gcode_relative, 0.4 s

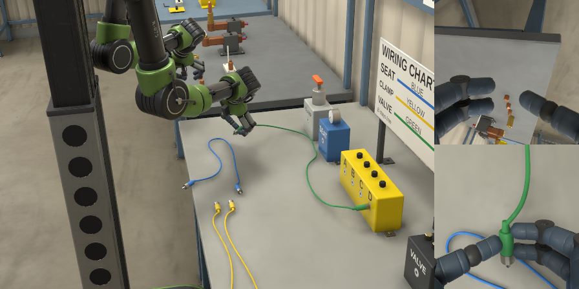R 359 154 56, 19 25 -95, 62 -78 -8, 7, tips 0 -12 128, 12 12 130, -12 12 130. L 236 483 133, 28 47 -83, -96 19 -22, 23, tips 0 21 129, 12 -19 130, -12 -19 130. Base. Camera 95 -1501 849, 10 89 -45, 99 -14 -5

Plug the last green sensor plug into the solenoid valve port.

T1 G91 G1 X3.0 Y-8.7 Z5.2 A2.3 B-2.9 C1.9 S0.0
T1 M100 (thumb) 0.0 -3.1 2.4
T1 M100 (index) 0.0 1.5 0.9
T1 M100 (middle) 0.0 2.2 1.4
T2 G91 G1 X0.0 Y0.0 Z0.0 A0.0 B0.0 C0.0 S23.6
